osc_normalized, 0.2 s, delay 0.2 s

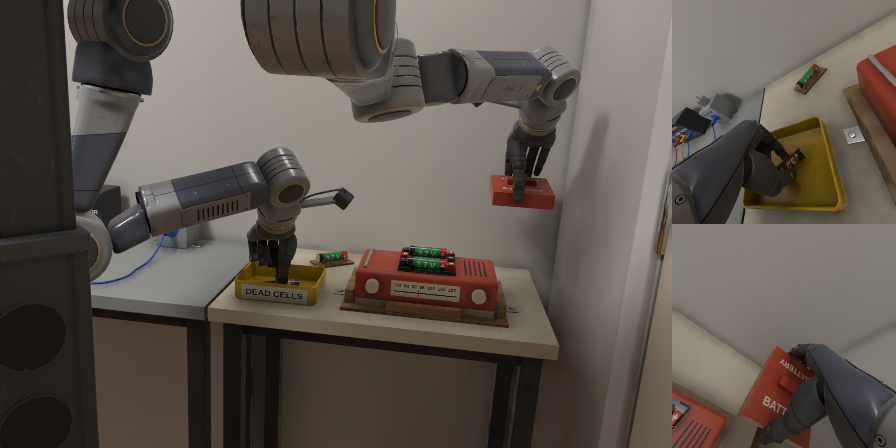R 706 21 192, 7 6 -100, 75 66 9, 96, tips 15 -11 123, 21 112 120, 4 112 123, -13 111 120, -28 103 103. L 350 227 18, 0 0 -100, -46 -89 0, 4, tips 17 -34 124, 16 -60 124, 7 -45 62, -10 -43 56, -22 -42 51. Base. Camera -233 -623 395, 62 75 -25, 78 -63 5

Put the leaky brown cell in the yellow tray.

[0.002, 0.001, -0.002, 0.000, 0.000, 0.000, -0.94, 0.000, 0.000, 0.000, 0.000, 0.000, 0.000, 0.000, 0.000, 0.000, 0.000, 0.000, 0.000, 0.000, 0.000, 0.000, -0.001, -0.004, 0.006, 0.000, 0.000, 0.000, 0.79, 0.000, 0.026, 0.002, -0.001, -0.024, 0.003, 0.000, 0.000, 0.000, 0.000, 0.000, 0.000, 0.000, 0.000, 0.000, 0.000, 0.000, 0.000]
